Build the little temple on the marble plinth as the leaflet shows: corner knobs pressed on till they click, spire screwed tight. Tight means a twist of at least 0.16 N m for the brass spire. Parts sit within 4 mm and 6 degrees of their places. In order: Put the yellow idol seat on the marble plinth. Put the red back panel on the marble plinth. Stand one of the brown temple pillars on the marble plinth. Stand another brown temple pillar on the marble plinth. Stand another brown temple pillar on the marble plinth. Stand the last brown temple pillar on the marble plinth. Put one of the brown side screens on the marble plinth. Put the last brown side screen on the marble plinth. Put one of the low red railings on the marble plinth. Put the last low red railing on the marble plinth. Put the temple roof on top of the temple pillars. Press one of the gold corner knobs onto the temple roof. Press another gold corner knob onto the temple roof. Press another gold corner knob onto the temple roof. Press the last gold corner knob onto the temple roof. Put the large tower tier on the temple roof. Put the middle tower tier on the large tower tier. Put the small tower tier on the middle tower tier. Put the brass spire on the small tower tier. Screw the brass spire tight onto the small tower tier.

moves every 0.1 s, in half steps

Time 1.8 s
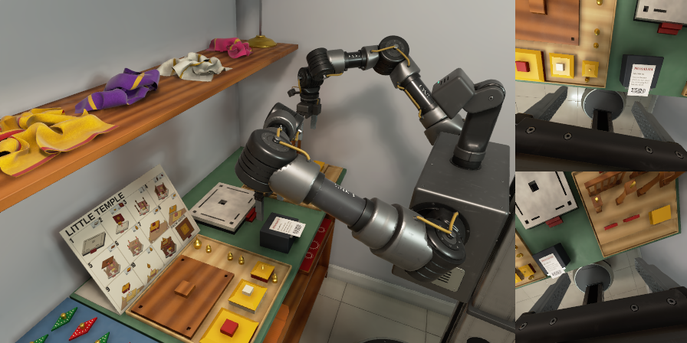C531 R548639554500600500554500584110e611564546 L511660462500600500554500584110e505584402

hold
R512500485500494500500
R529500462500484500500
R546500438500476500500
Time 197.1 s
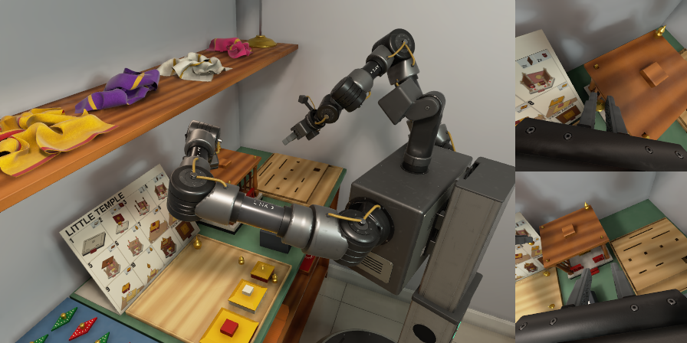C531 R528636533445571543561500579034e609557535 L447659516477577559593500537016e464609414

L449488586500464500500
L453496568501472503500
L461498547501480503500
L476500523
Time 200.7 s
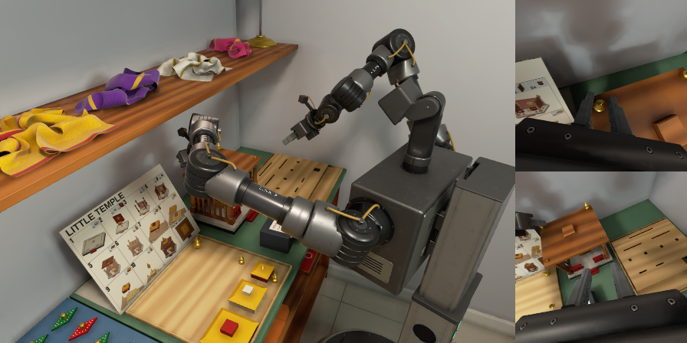C531 R528636533445571543561500579034e609557535 L436663531464577553583501556025e469611434

hold
hold
hold
L515490478
L531482456500502500500
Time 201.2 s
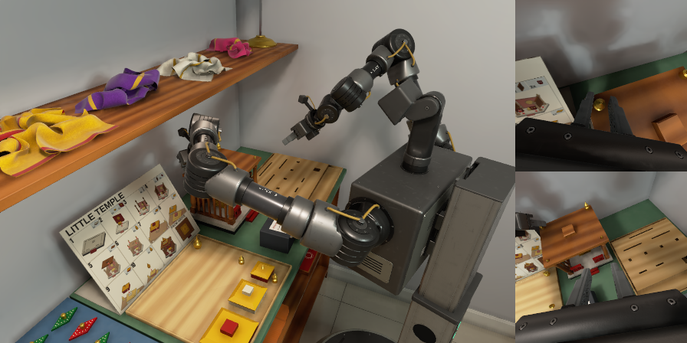C531 R528636533445571543561500579034e609557535 L437663530464577553583501556026e468610432

L543482441500512500500
L551492436500524500500
L559502432501534498500e477508406
L563514427501538498500e480512403
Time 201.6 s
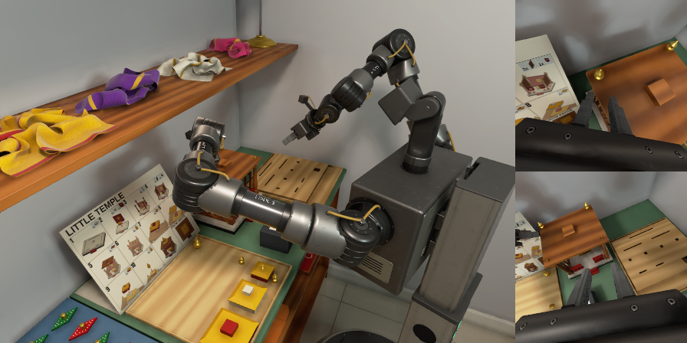C531 R528636533445571543561500579034e609557535 L446660519469576557588501547026e464610416

L566520426500540500500
L563526427498540499510
L557534434499538497500
L551540436499538497500
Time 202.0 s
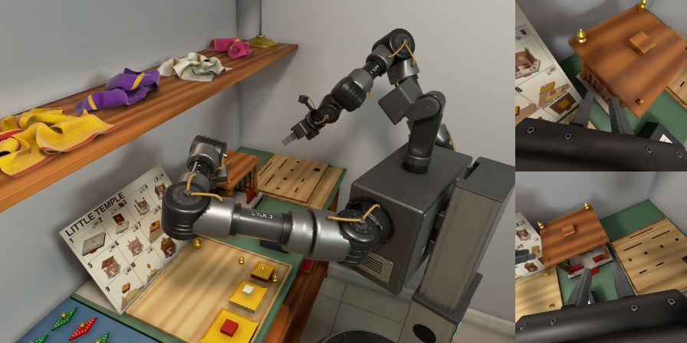C531 R528636533445571543561500579034e609557535 L460666503488577563598501518035e461615398

L544548439500540500500
L541552441500540500500
L537558441501540498500e505536436
L536560443501540498500e507530445
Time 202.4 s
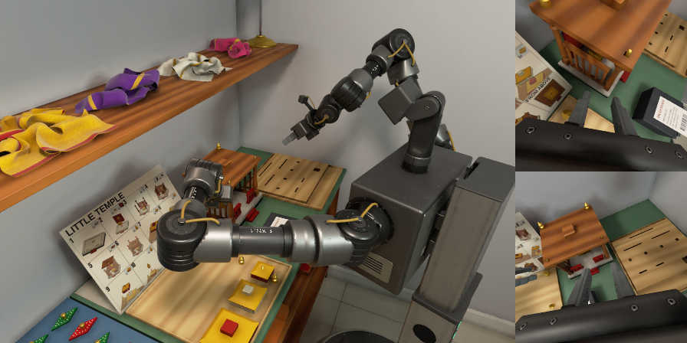C531 R528636533445571543561500579034e609557535 L469676490506576564600501490036e461623384

L534564442498540499500
L535566440498538499500
L536568439500538500500
L537572435500538500500
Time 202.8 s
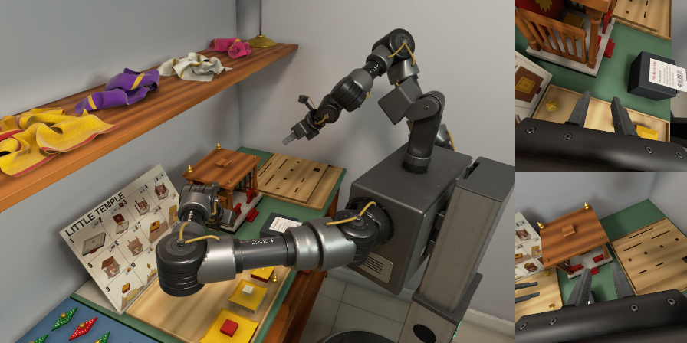C531 R528636533445571543561500579034e609557535 L476690478523577560593501463036e463630374

L534570436501538498500
L533566440501536498500
L528558447500534500500
L525548456498528499500
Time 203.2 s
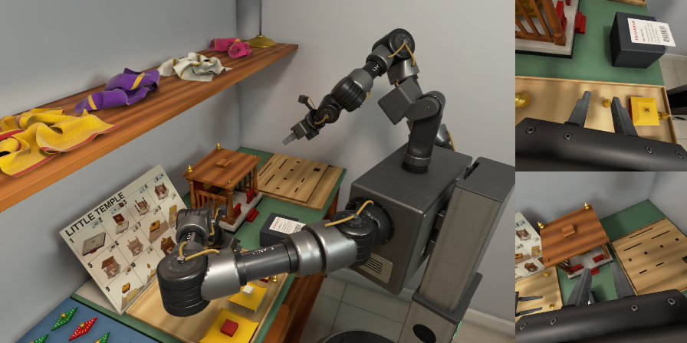C531 R528636533445571543561500579034e609557535 L483703466538576552580501441036e465635369

L514530473498516499500
L505510491500506500500
hold
hold
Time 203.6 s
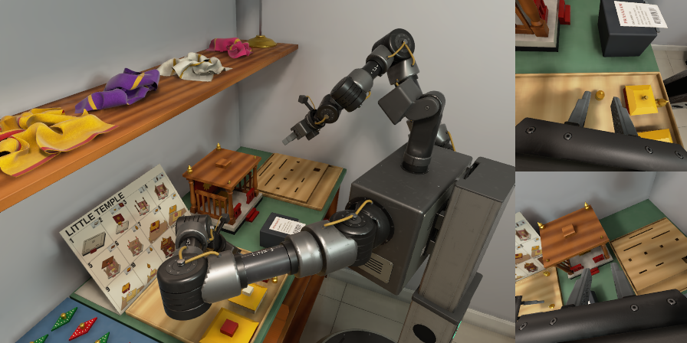C531 R528636533445571543561500579034e609557535 L485707462542576549576500435036e465636368

L500500500
L505508504
L512524513
L518534520497500501500
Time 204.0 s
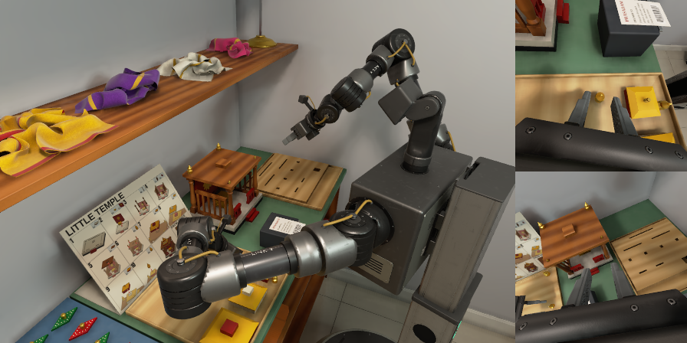C531 R528636533445571543561500579034e609557535 L486710464542577549576500435036e465637369

L521538523
L516528519e494510523
Le499502508
L502502501
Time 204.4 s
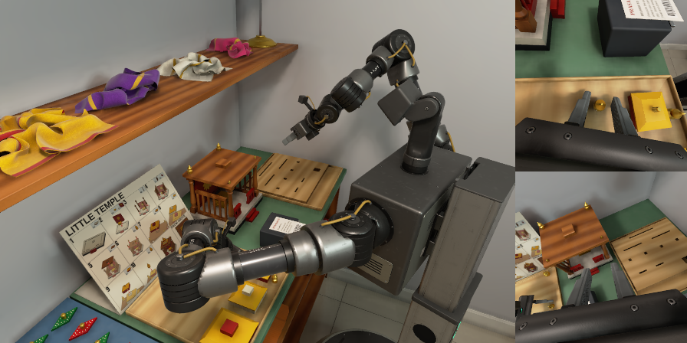C531 R528636533445571543561500579034e609557535 L489715467542577548576500435036e463640374

hold
L500500500500500500464
hold
hold
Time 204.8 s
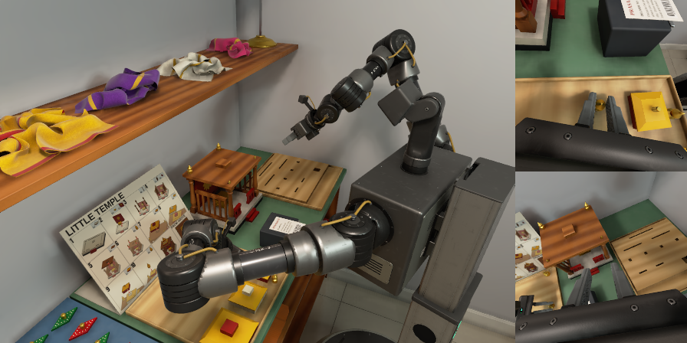C531 R528636533445571543561500579034e609557535 L489715467542577548576500435017e463640374

hold
hold
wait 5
L502478501
L502456505500498500500
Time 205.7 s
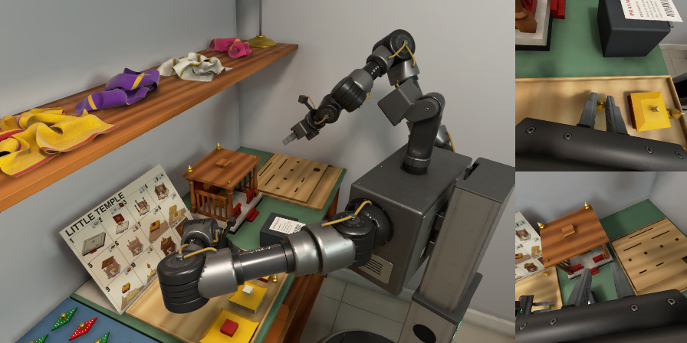C531 R528636533445571543561500579034e609557535 L489713467542577548576500435016e463639374

L505442525500496500500
L511438547500494500500
L515436569500494500500e484470554
L518434583e484464573
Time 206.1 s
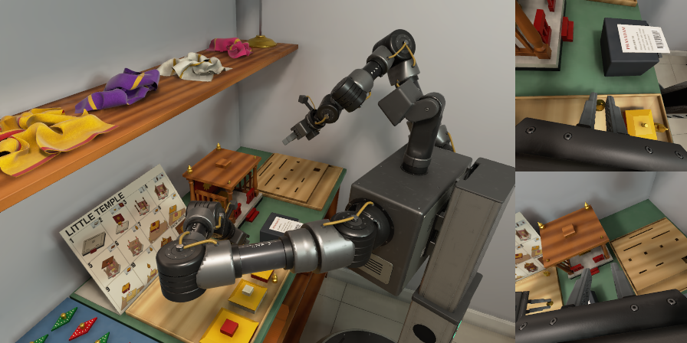C531 R528636533445571543561500579034e609557535 L491701475540577550578500438016e462634379

L520432591500496500500
L520432591500494500500
L520432591502494501500
L521434589502494501500
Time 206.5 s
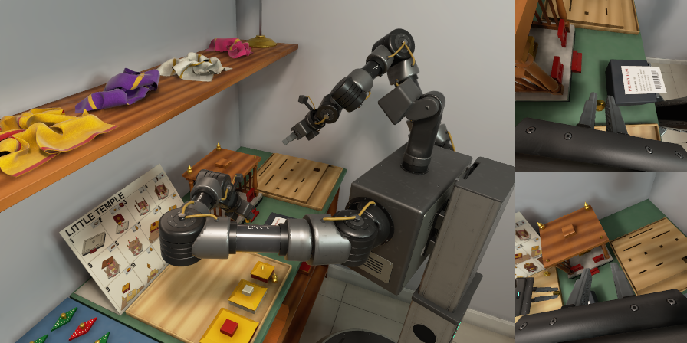C531 R528636533445571543561500579034e609557535 L494687494538577551580500440016e460627397

L520432591502490501500
L519434592500486500500e511456585
L517434594500484500500e516456585
L516436595500478500500e522454585
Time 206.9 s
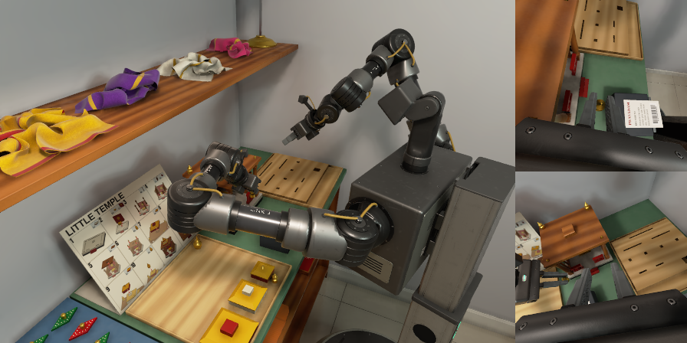C531 R528636533445571543561500579034e609557535 L498674513534577554585500447016e462619414

L513438597502472501500
L511440598502468501500
L507444601502470501500
L504452604500474500500
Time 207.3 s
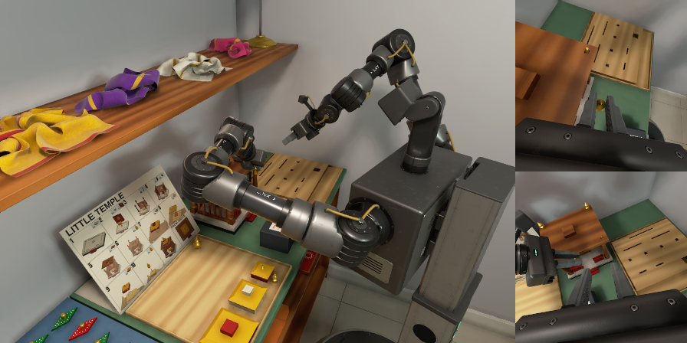C531 R528636533445571543561500579034e609557535 L500661533522577560594500466016e468610432

L499468606500478500500
L494480609502482501500
L492494595501486503500e551488581
L491502576501488503500e545492563
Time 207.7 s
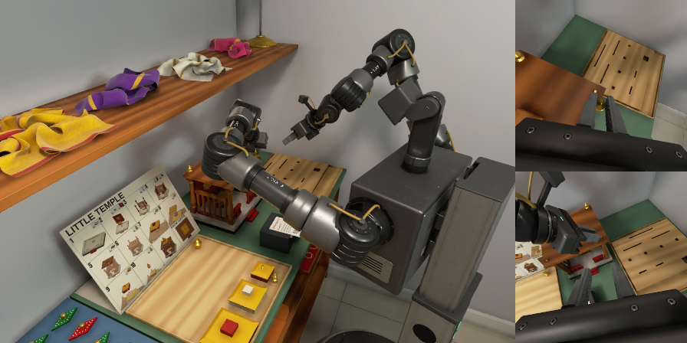C531 R528636533445571543561500579034e609557535 L500657555514577562598500478016e479606451

L493502542
hold
L498500499
hold
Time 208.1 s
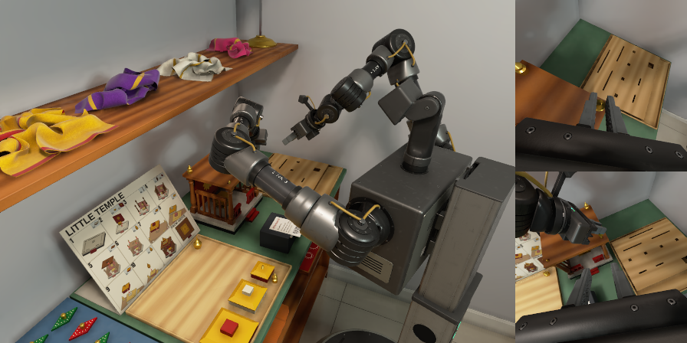C531 R528636533445571543561500579034e609557535 L499657560512577563598501481016e482606455

hold
hold
L499502502
L499506502499500497500
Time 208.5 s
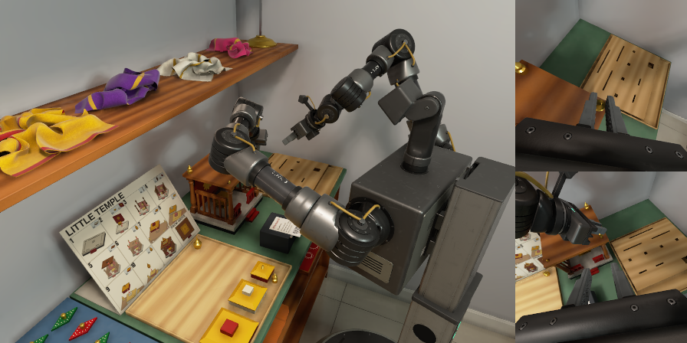C531 R528636533445571543561500579034e609557535 L499657561512577563598501481016e482606455

L502516501
L502524501
L500528500
L500528500
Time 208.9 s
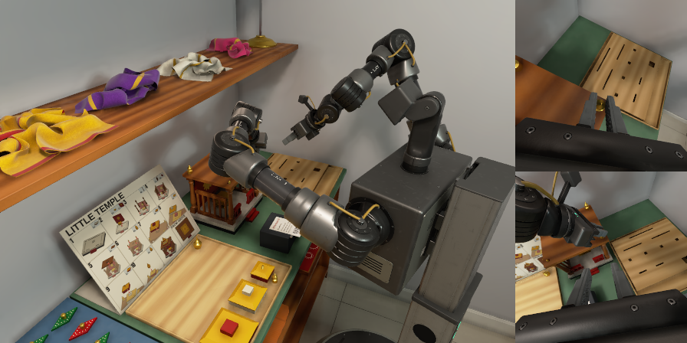C531 R528636533445571543561500579034e609557535 L499662561512577562598499481016e481609456

L501526498
L501526498
L500528500
hold
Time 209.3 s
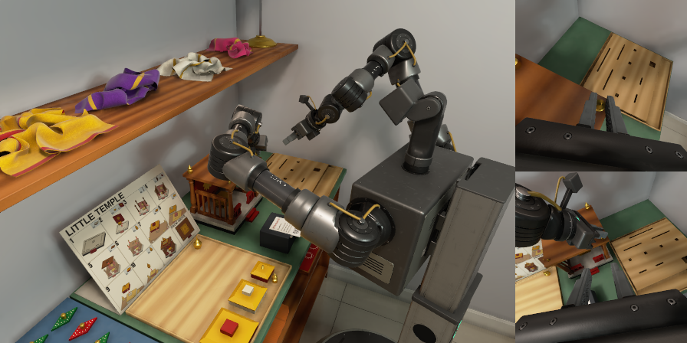C531 R529635532445571543561500579034e609557535 L499663561512576564598500481016e480611455

hold
L497514501
L498504499496500500500
L499496502
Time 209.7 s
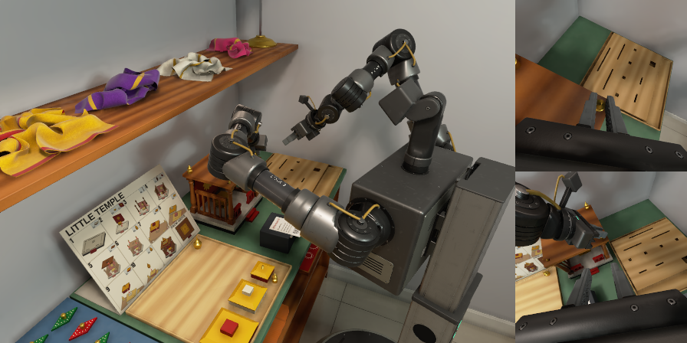C531 R528636533445571543561500579034e609557535 L499663561512576563598500481016e481611456

L500492500
L500490500
hold
hold
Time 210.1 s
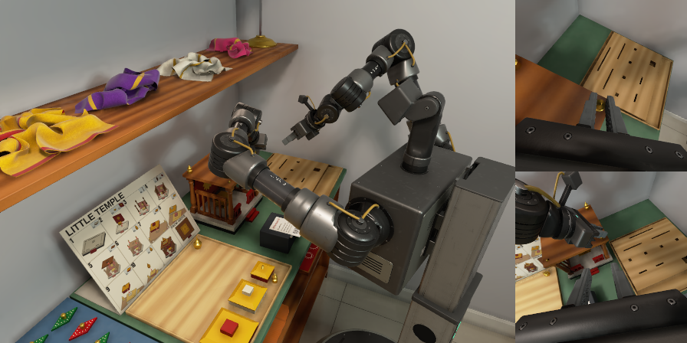C531 R528636533445571543561500579034e609557535 L499662561512577562598499481016e481610456

hold
L501502498
L501506498500500500520
L501506498
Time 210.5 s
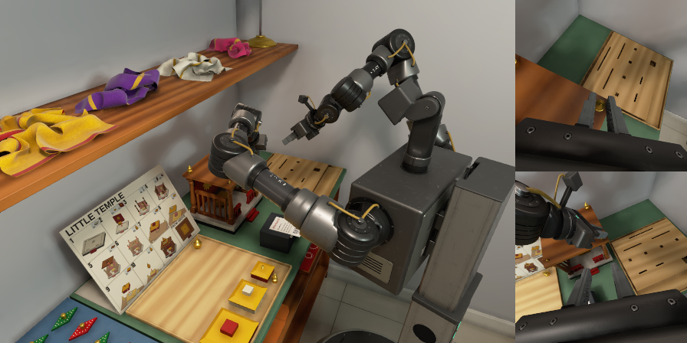C531 R528636533445571543561500579034e609557535 L499663561512577563598499481026e481610456

hold
hold
hold
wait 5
L503500499
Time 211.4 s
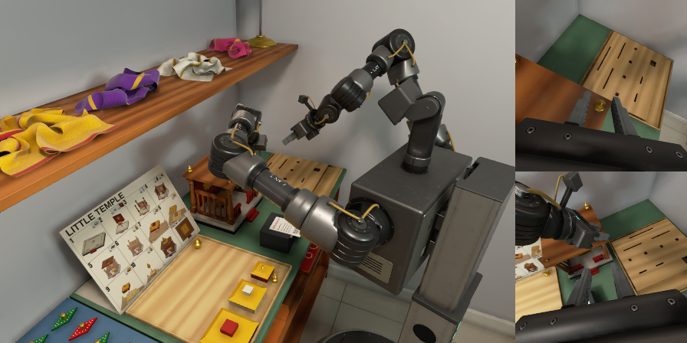C531 R528636533445571543561500579034e609557535 L499663561512577563598499481036e481610456

hold
hold
hold
L495490475
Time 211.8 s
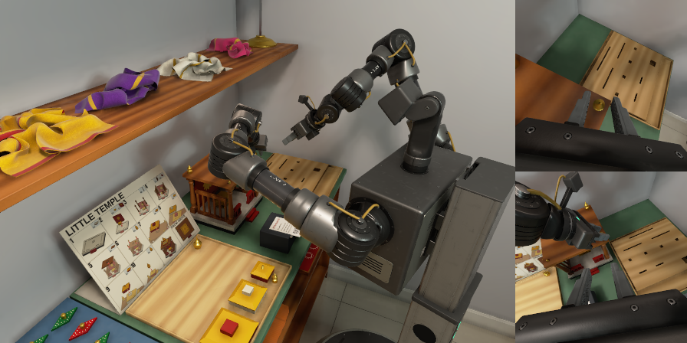C531 R528636533445571543561500579034e609557535 L499663560512577562598499481036e481610456

L490482445500502500500
L493480421502514501500e458486429
L502488409500528500500
L510500399500538500500
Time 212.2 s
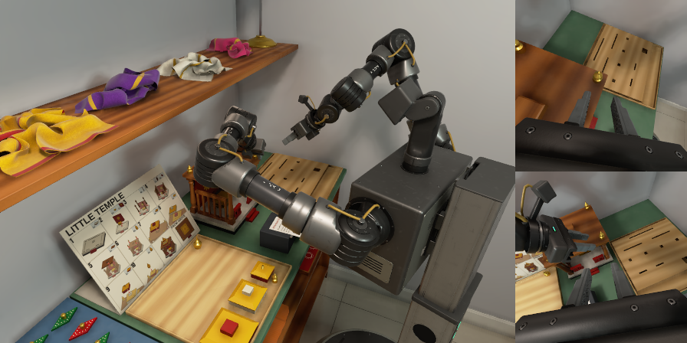C531 R528636532445571543561500579034e609557535 L499660544520577561595500469036e473608443

L517512396500540500500
L522520393498542499500
L524526394498542499500
L524530396498540499500e476516427
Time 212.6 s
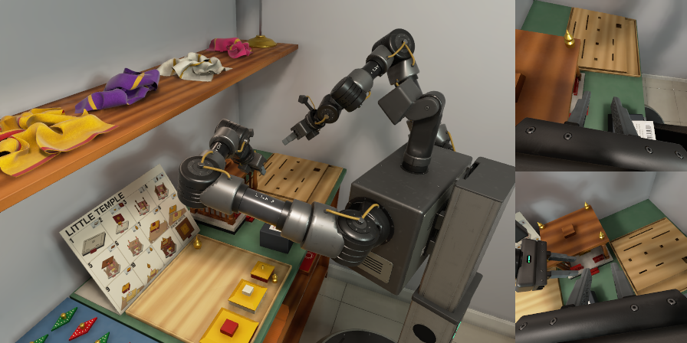C531 R528636533445571543561500579034e609557535 L502663525534577554584500446036e466612426

L520532399498542499500e479516430
L518534406501542498500e484518439
L516538410501542498500
L515542414498542499500
